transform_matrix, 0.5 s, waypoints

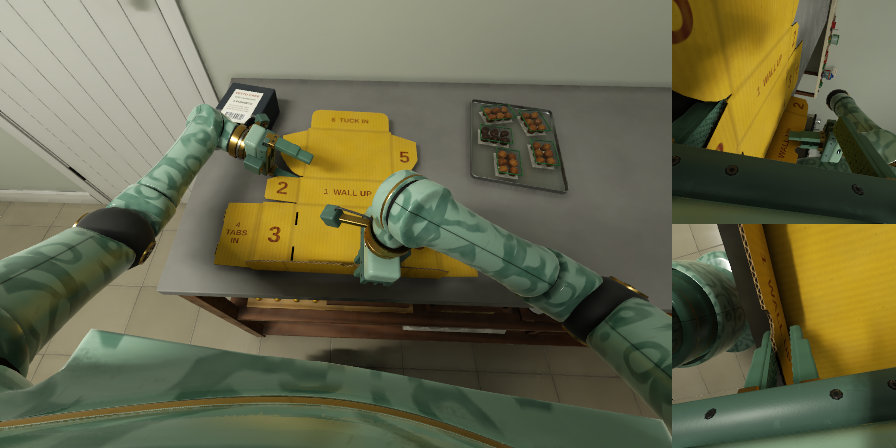R 341 -10 54, -1 21 -98, 100 9 1, 14. L 532 135 69, -18 -94 -29, -19 -26 95, 109. Base. Head 8 61. Camera 156 9 535, 48 7 -87, 14 -99 0
right matrix: -0.090 0.996 -0.007 0.341 0.974 0.089 0.210 -0.010 0.210 0.012 -0.978 0.054; gripper: 0.014
left matrix: 0.967 -0.186 -0.177 0.532 -0.222 -0.259 -0.940 0.135 0.129 0.948 -0.291 0.069; gripper: 0.109
base: 0.000 0.000 0.000
head: 0.141 1.061

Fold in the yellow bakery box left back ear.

right matrix: -0.088 0.996 -0.009 0.341 0.975 0.088 0.206 -0.010 0.206 0.010 -0.979 0.057; gripper: 0.030
left matrix: 0.967 -0.186 -0.177 0.532 -0.222 -0.260 -0.940 0.135 0.129 0.947 -0.293 0.068
